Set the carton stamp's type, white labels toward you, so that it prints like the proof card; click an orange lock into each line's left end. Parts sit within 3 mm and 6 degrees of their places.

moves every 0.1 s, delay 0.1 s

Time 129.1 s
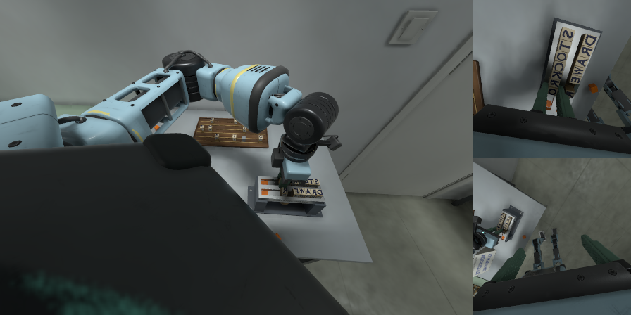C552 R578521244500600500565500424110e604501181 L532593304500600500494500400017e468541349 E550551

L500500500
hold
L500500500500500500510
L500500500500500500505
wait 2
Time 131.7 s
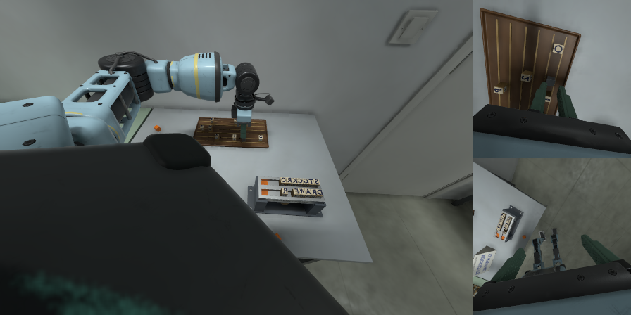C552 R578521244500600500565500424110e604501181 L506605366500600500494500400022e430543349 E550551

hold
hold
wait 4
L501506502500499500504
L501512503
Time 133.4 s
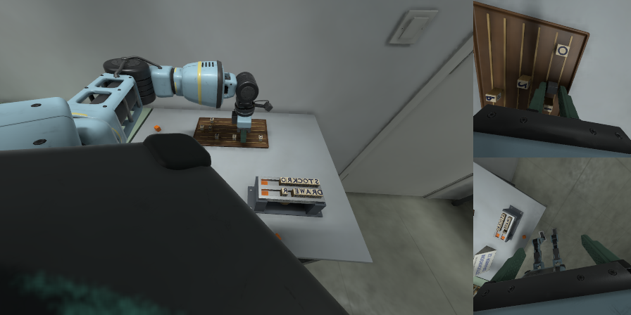C552 R578521244500600500565500424110e604501181 L506612367500600500495500400018e431545350 E550551

hold
L500497500
L500491500
L500482499
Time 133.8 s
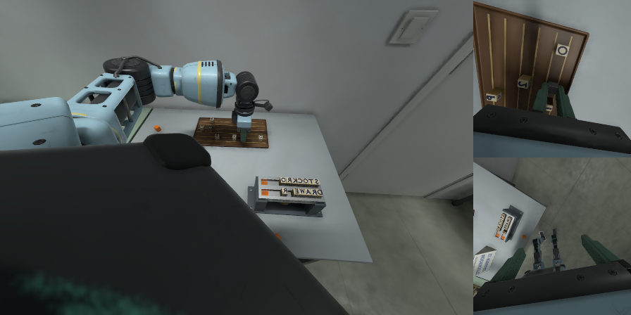C552 R578521244500600500565500424110e604501181 L506611367500600500495500400017e431545349 E550551

L501473497
L504470486
L509471469
L513474454e507490502
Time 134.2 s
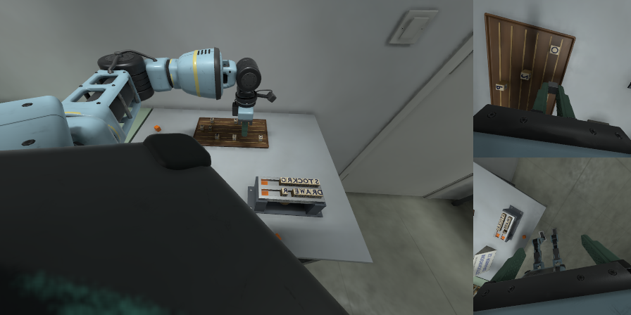C552 R578521244500600500565500424110e604501181 L507600363500600500495500400017e431542350 E550551

L515477444
L517480440
L517482438499501500500
L517483438
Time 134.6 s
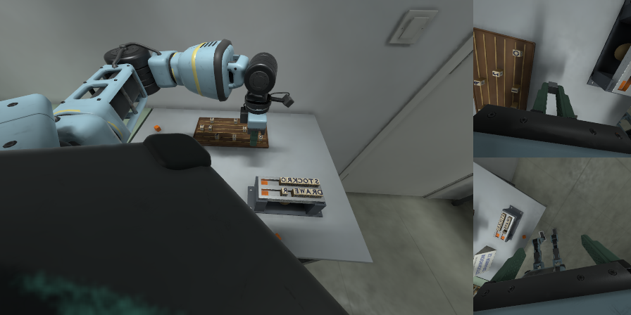C552 R578521244500600500565500424110e604501181 L514590339500600501495501400017e436539351 E550551

L517483438e540492501
L517485439e545490499
L517488440e550490495
L515496447e545495494
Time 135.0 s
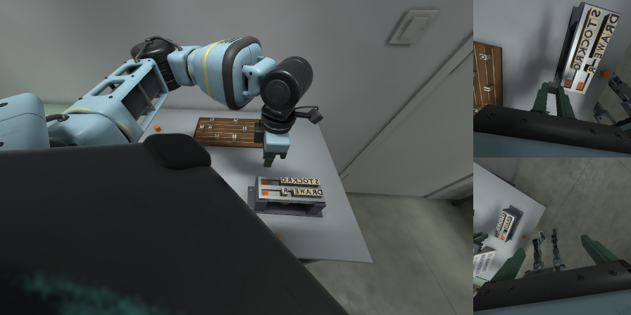C552 R578521244500600500565500424110e604501181 L522583312500600500494500400017e453536351 E550551

L511506461
L506514476
L503515490
L501514497
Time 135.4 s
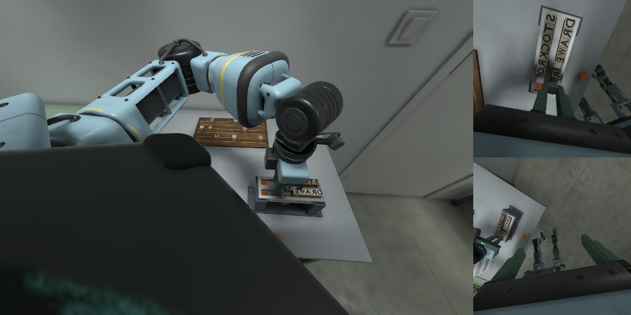C552 R578521244500600500565500424110e604501181 L526586297500600500494500400017e468536349 E550551

L500510500
L500505501
L500502501
hold
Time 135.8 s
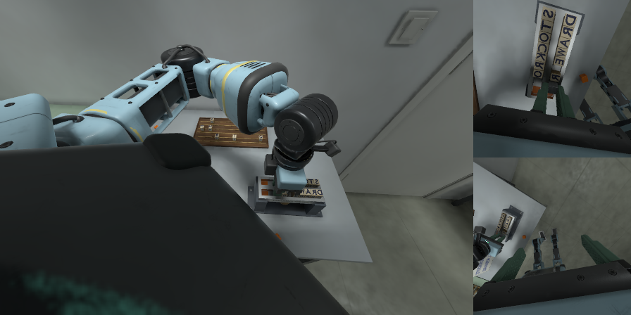C552 R578521244500600500565500424110e604501181 L526590297500600500494500400017e468539349 E550551

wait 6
L500501499
L501503499
L501505499
L500505500
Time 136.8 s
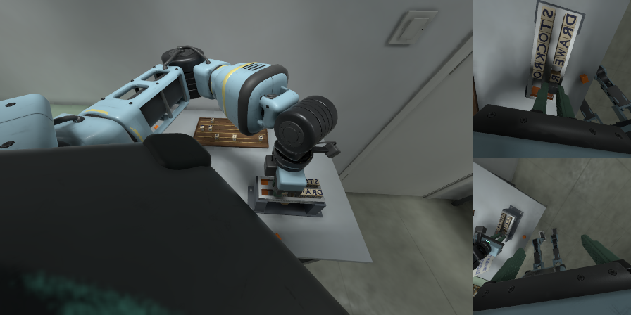C552 R578521244500600500565500424110e604501181 L526591297500600500494500400017e469539349 E550551

L500504500
L500504500
L500504500
L500504500
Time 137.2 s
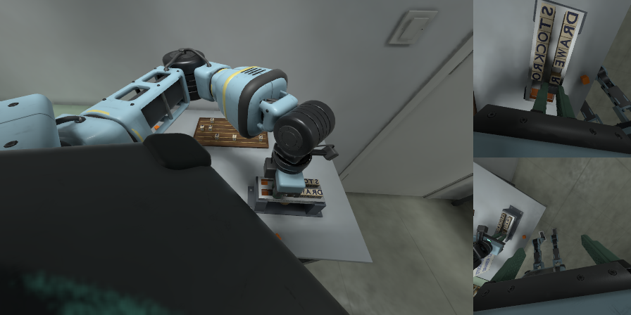C552 R578521244500600500565500424110e604501181 L526593297500600500494500400017e469540349 E550551

L500504500
L500504499
hold
L500500500
hold
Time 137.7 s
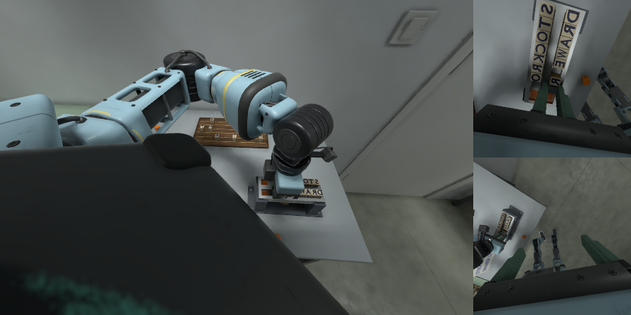C552 R578521244500600500565500424110e604501181 L526594297500600500494500400017e469541349 E550551

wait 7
L502500500
L504500499
L505500499
L505500500
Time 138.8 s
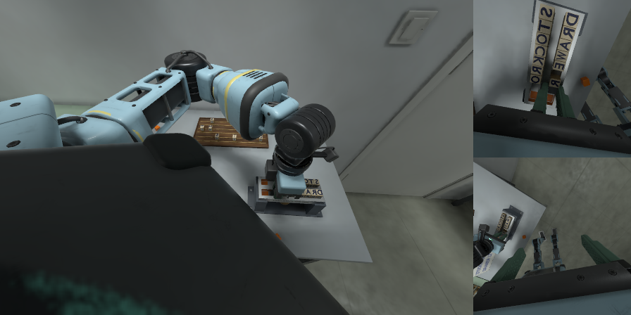C552 R578521244500600500565500424110e604501181 L527594296500600500494500400017e469541348 E550551

L505500500
L505500500
L505500500
L505500500
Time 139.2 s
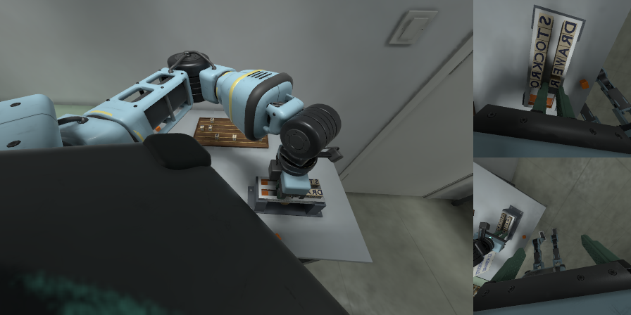C552 R578521244500600500565500424110e604501181 L529594296500600500494500400017e471541348 E550551

L505500500
L504500500
L503500500
hold
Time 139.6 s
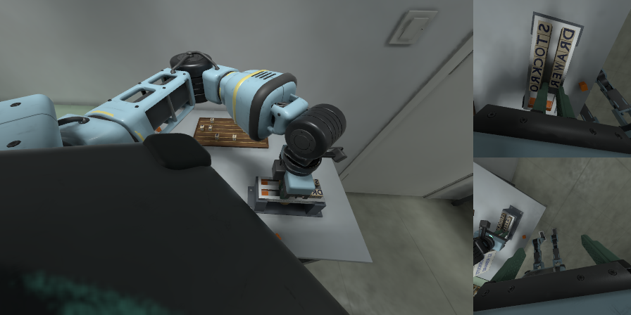C552 R578521244500600500565500424110e604501181 L531594296500600500494500400017e473541347 E550551

hold
L500500500500500500510
L500500500500500500505
hold
L500495500
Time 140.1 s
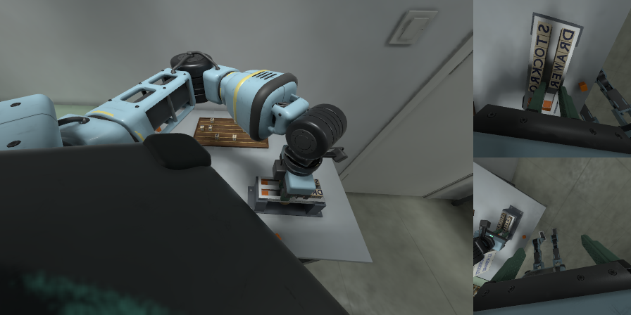C552 R578521244500600500565500424110e604501181 L531594296500600500494500400027e473541347 E550551

L500488500
L499482505
L499479514
L497486530
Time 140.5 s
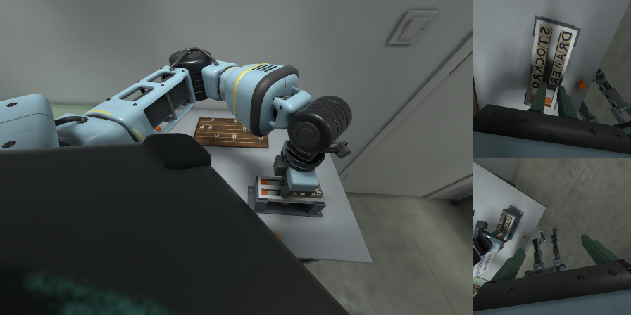C552 R578521244500600500565500424110e604501181 L531589297500600500494500400022e472539348 E550551

L495498547
L493508559
L493513565e462503506
L493515566
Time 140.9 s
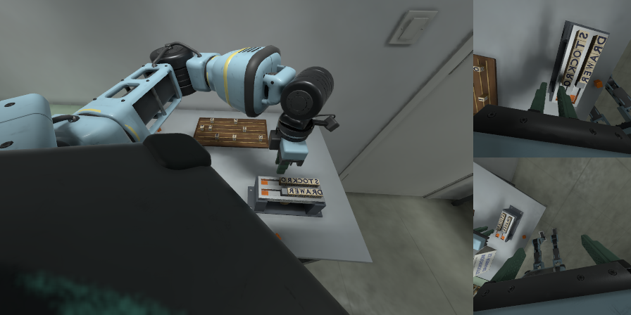C552 R578521244500600500565500424110e604501181 L529587315500600499494499400022e460539350 E550551

L494515566
L493516566
L493517565
L495517556
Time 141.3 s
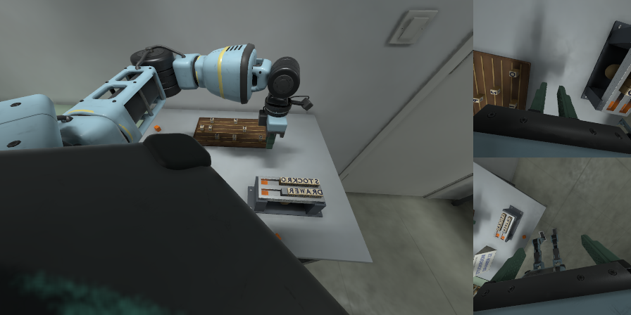C552 R578521244500600500565500424110e604501181 L526594344500600499494499400022e449541351 E550551

L496517544e499502500
L498516529
L499514517
L500512508
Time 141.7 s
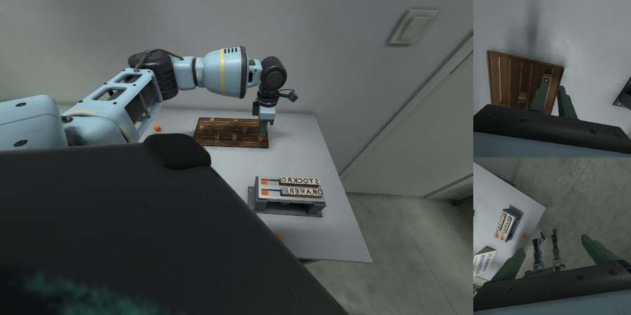C552 R578521244500600500565500424110e604501181 L524601364500600499494499400022e447542351 E550551

L500508503
L501505500
hold
hold
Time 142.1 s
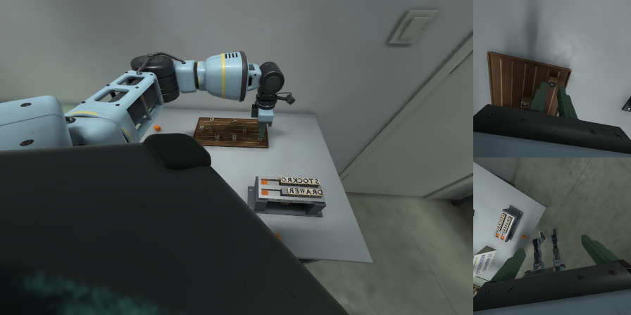C552 R578521244500600500565500424110e604501181 L523605366500600500494500400022e448544351 E550551

hold
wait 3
L499507500500500500504
L499514500
L499517501
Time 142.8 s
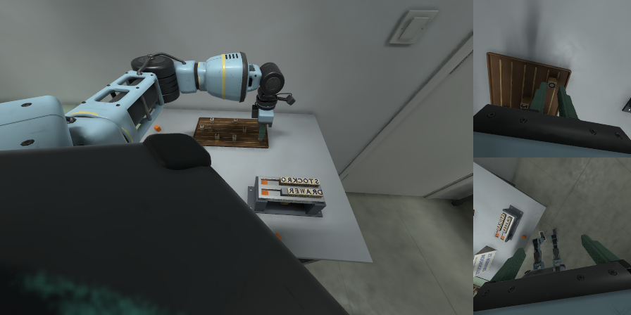C552 R578521244500600500565500424110e604501181 L524606366500600500494500400026e448544351 E550551

L500514501
L500509500
hold
hold
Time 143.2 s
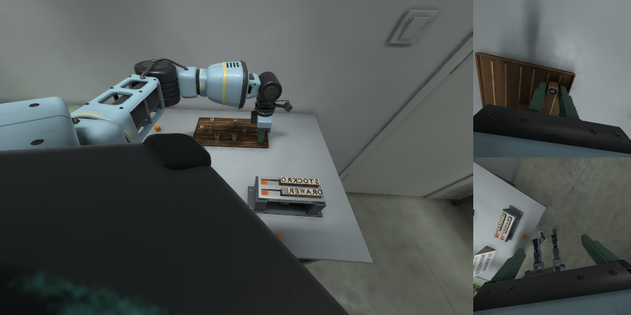C552 R578521244500600500565500424110e604501181 L523612366500600500494500400026e448547351 E550551

hold
L500500500500501500474
hold
hold
hold
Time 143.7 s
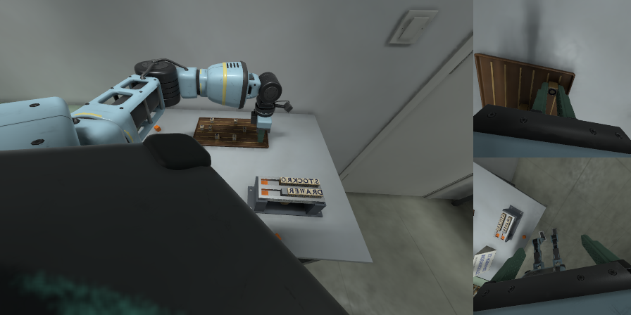C552 R578521244500600500565500424110e604501181 L523612366500600500493500400017e448547351 E550551

L500496500
L500489500
L500480498
L500472495
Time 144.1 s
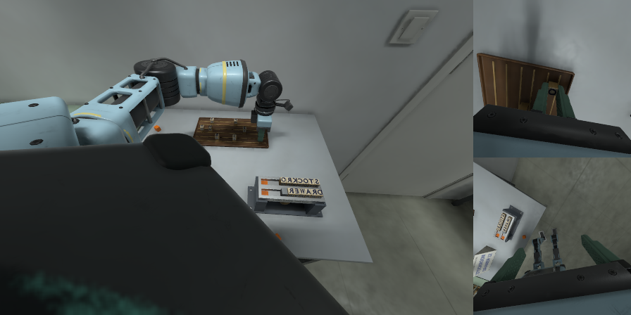C552 R578521244500600500565500424110e604501181 L523610366500600500493500400017e448546351 E550551

L500469482
L501470463e498486501
L502473447
L503476438
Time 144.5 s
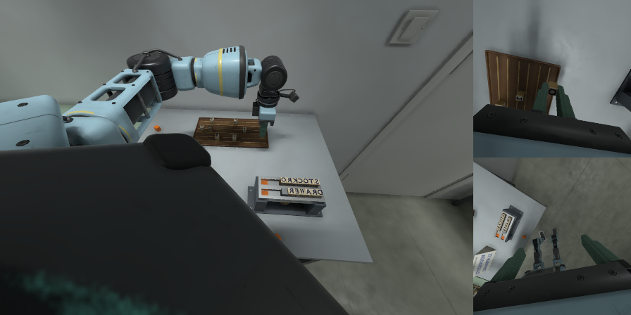C552 R578521244500600500565500424110e604501181 L524597358500600500493500400017e446541351 E550551

L503479434
L503480433
L503481434e523491499
L503483437e530490497
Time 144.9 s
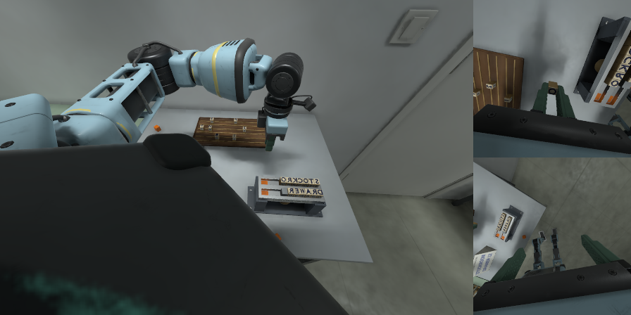C552 R578520244500600500565500424110e604501181 L525587330500600501493501400017e451538351 E550551

L503490446e528493497
L502501458
L501510475499499500500
L500516489
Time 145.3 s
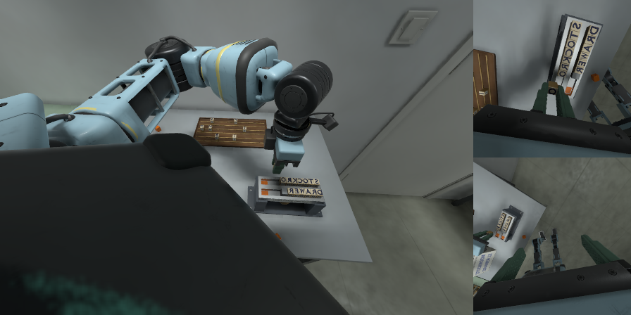C552 R578521244500600500565500424110e604501181 L526583308500600500493500400017e462536350 E550551

L500515497
L500510499
L500505500
hold
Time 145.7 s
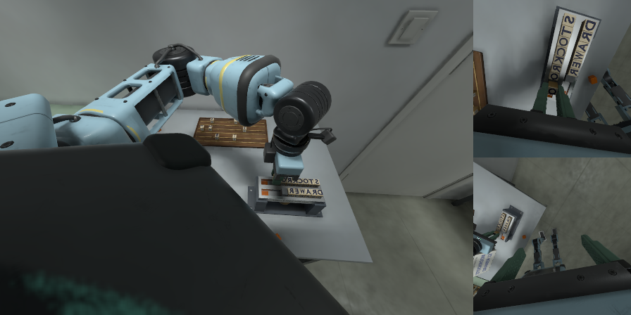C552 R578521244500600500565500424110e604501181 L526589304500600500494500400017e464539350 E550551

L500501500
hold
hold
hold
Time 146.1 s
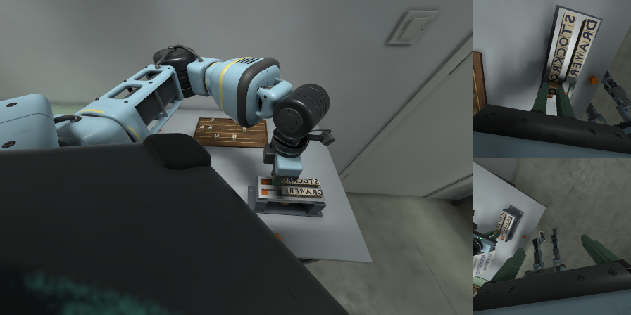C552 R578521244500600500565500424110e604501181 L526590304500600500494500400017e463539350 E550551

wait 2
L501500501
L502501501
L502503501
L501504500
L500505500
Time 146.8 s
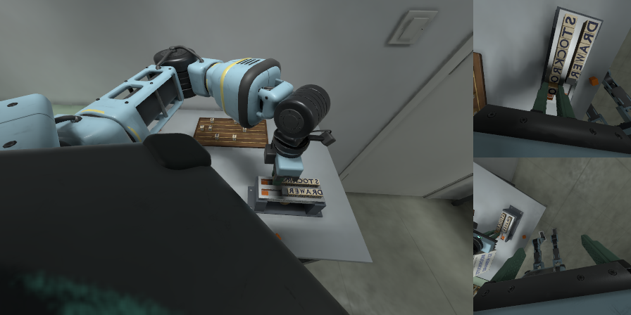C552 R578521244500600500565500424110e604501181 L527591305500600500494500400017e464540350 E550551

L500505500
L500505500
L500504500
L500504500
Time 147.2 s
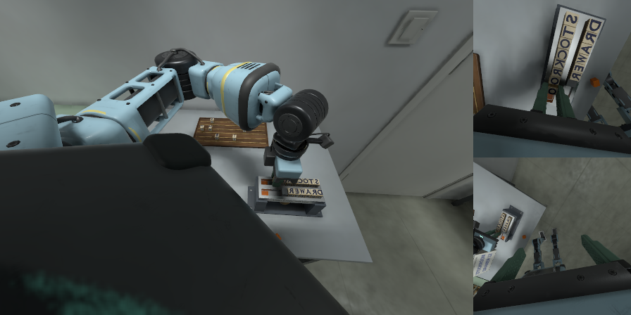C552 R578521244500600500565500424110e604501181 L527593305500600500494500400017e464541350 E550551

L500504500
L500503500
L500500500
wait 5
L501500500
L503500500
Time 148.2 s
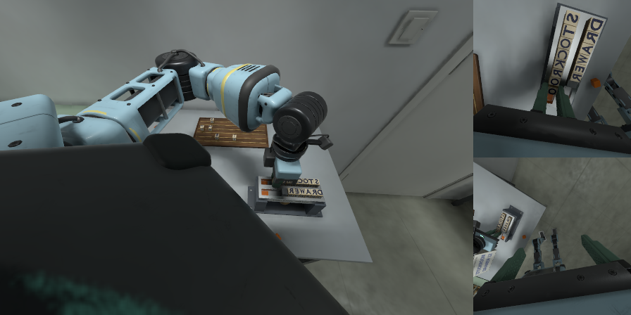C552 R578521244500600500565500424110e604501181 L527593305500600500494500400017e464541350 E550551

L504500500
L503500500
hold
hold
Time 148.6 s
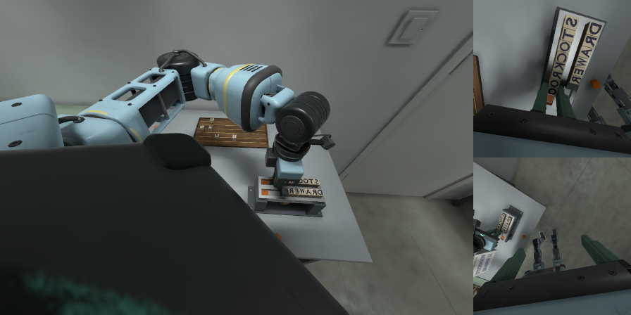C552 R578521244500600500565500424110e604501181 L528593305500600500494500400017e465541350 E550551

L500500500500501500510
L500500500500501500505
hold
hold
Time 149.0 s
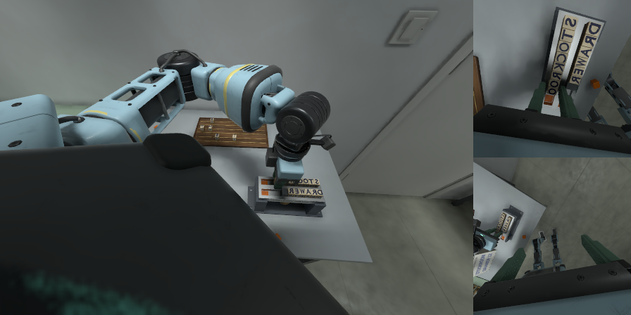C552 R578521244500600500565500424110e604501181 L528593305500600500493500400027e465541350 E550551

L500498500
L500492500
L499486503
L495482510
